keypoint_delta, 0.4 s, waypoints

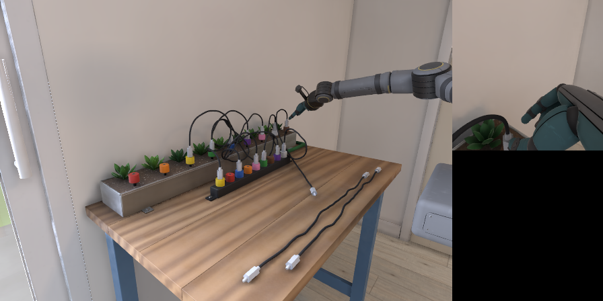R 285 212 1165, -61 70 36, 46 -5 88, 13, tips 12 21 104, 13 58 105, 5 37 62. Base. Camera 354, 0 30 95, 100 1 0

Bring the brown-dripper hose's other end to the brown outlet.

R556402460491501471486501483t500500500i499500500m500500500 B500500500
